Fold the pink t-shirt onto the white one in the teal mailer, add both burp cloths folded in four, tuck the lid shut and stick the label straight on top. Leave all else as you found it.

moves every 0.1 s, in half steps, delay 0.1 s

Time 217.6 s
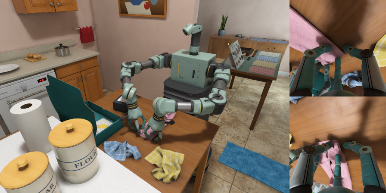C530 R487671450519597485489517598036t500474647i522513647m478513647e469603528 L508671435481597514559523422036t500526647i522487647m478487647e589616435

hold
Rt500505500i497498500m504498500 Lt500495500i496503500m505503500
R501498502t500506500i496497500 Li495503500
Rt500506500m504497500 L501498502t500495500i495503500m506503500
Rt500506500i496497500m505497500 Lt500495500i495503500m506503500
Rt500506500i496498500m505497500 Lt500495500i495503500m506503500
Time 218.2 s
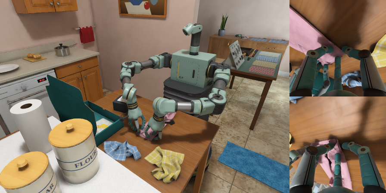C530 R487671450519597485489517598026t500480647i519511647m481511647e469603528 L508671435481597514559523422025t500521647i518489647m483490647e589616435

Rt500506500i496498500m505497500 L503498501t500495500i495503500m506503500
Rt500506500i495498500m505497500 Lt500495500i494503499m506504499
Rt500506500i496498500m505497500 Lt500495500i494503499m506504499
Rt500506500i496497500m505497500 Lt500495500i495503500m505503500
Rt500506500i496497500m506497500 Lt500495500i496503500m505503500
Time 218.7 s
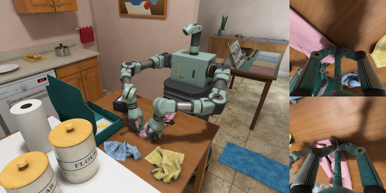C530 R487671450519597485489517598010t500490647i513508647m488507647e469603528 L508671435481597514559523422007t500513647i510494647m491495647e589616435

Rt500506500i495497500m506497500 Lt500495500i495503500m505503500
Rt500506499i495497500m506497499 Lt500495500i495503500m505503500
Rt500507498i494497499m507496498 Lt500494499i494503499m506503499
Rt500503498i494496499m504497498 Lt500493499i493504499
Ri493496499 Lt500492499
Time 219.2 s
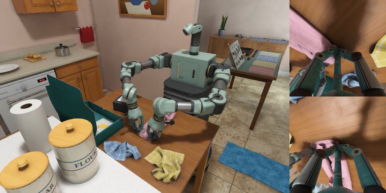C530 R487671450519597485489517598002t500493649i509505648m491506649e469603528 L508671435481597514559523422000t500508648i507496648m495496649e589616435

Lt500494497i493504496m508505495
Rt500504498m505497498 Lt500484491i479512486m521513486
Rt500515492i483490488m519489488 Lt500473482i467519472m533520472
Rt500526483i471483474m531482474 Lt500467475i461523460m540524459
Rt500533476i464478462m538478462 Lt500467475
Ri466478464
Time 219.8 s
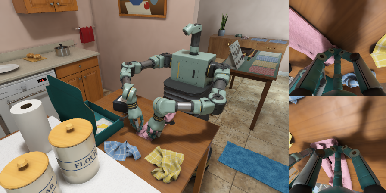C530 R487671450519597485489517598000t500495647i503504647m493504648e469603528 L508671435481597514559523422000t500505648i505497648m496497649e589616435

Rm536480464
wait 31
R501500502 L501500502
hold
hold
R503500501
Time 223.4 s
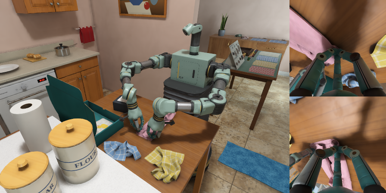C530 R487671450519597485489517598000t500495647i502505646m493503647e469603528 L507671435481597514559523422000t500505648i505497648m496496649e589616436

L502500504
hold
R501500502
R502502504 L503500501
hold
hold
L501500502
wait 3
R503494501 L501492502
R503484501 L502484504
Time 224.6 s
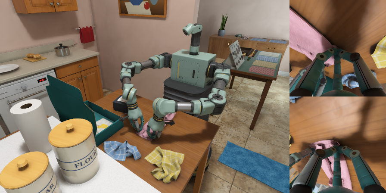C530 R487672450519597485489517598000t500495647i502505646m492502647e469603528 L508672435481597514559523422000t500505647i505497648m496496649e589616436

R506472504 L503472505
R508460507 L504462509
R510454511 L508454512
R512454514 L510454515
R514456515 L511454517
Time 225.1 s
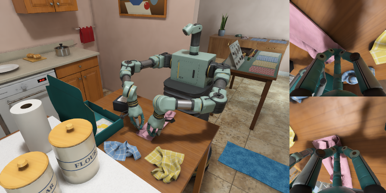C530 R488667450519597485489517598000t500495647i501505646m492501647e469600529 L508667435481597514559523422000t500505647i505497648m496496649e589613435

R516460519 L513460521
R516466519 L513466518t500499499i498501498m501502498
R513472516t500527481i471479471m535483470 L513474516t500500499i499501498m501501498
R510482511 L508482512m501501498
Rt500524482i474481474m532485473 Lt500494497i492505495m507504495
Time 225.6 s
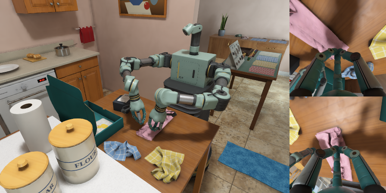C530 R490659453519597485489517598000t500495647i501505646m492501647e467595532 L510659439481597514559523422000t500507648i507496649m494496649e591609434

Rt500518487i480485482m526489481 Lt500493496i491506494m509505494
Rt500514491i485488488m520492487 Lt500495497i494504496m506504496
Rt500509495i491492493m514495492 Li494504496
Rt500502498i499496498m506500497
R501498502t500500499i502498499m503501498 L503500501t500498498i496503497m504502497
R501502502503504501500t500489500i511503500m494506499 L500502500499498498500t500509500i506497499m494497499
R499504498504508503500t500480500i521509501m484511500 L500506500498494496500t500518500i517491500m483490500
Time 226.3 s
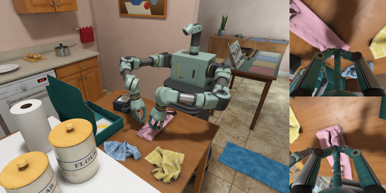C530 R491658454519597485489517598000t500492647i505506646m491503647e467595532 L510659439481597514559523422000t500507647i507496647m494496647e592609434

R498508496504512504500t500478500i522511501m481512500 L499508498497488495500t500518500i519489500m480488500
R497510495505512506500t500484499 L498510496496486493500t500516500m484491500
R497512495507514505500t500493500i507504500m493505500 L498512496497484490500
R497512495507514505500t500498500m498502500 L498512496497486490500m497499500
R497512495507516505500 L498512496496486491500t500501500
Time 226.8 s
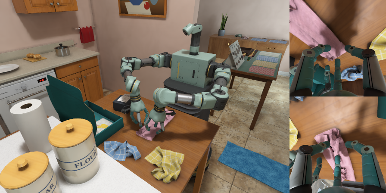C530 R490661453515598488497513599046t500469646i527516647m473515647e469595530 L510661438485598511566518427044t500530647i526486647m474484647e590609435

R497512495507516505500t500501500 L497512495496486493500
R498514496508516507500 L498512496496484491500
R498514496508514507500t500501500i499499500m501499500 L498512496496484491500i499500500
R497514495508514507500 L498512496496484491500
R496510496507514505500 L498510496496486493500
